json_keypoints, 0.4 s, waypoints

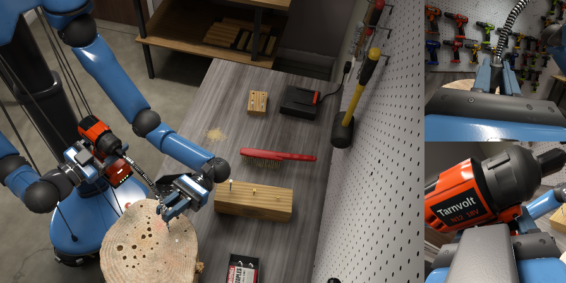R 490 202 440, -42 91 0, 85 40 -34, 62. L 689 256 333, 41 -87 28, -90 -43 -1, 21. Base. Camera 1134 203 1214, -55 24 -80, 42 91 -2
{"right": {"points": [540.9, 93.6, 439.7, 455.1, 186.0, 453.9, 525.3, 218.8, 426.0]}, "left": {"points": [640.4, 360.5, 300.1, 671.0, 247.4, 333.1, 707.8, 264.7, 333.4]}, "base": [0.0, 0.0, 0.000]}

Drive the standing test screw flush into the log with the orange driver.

{"right": {"points": [543.1, 95.4, 437.3, 459.1, 188.6, 449.4, 524.2, 219.1, 422.1]}, "left": {"points": [639.9, 361.5, 290.7, 679.7, 252.3, 322.0, 697.8, 260.7, 322.0]}, "base": [-0.1, 1.0, 0.000]}
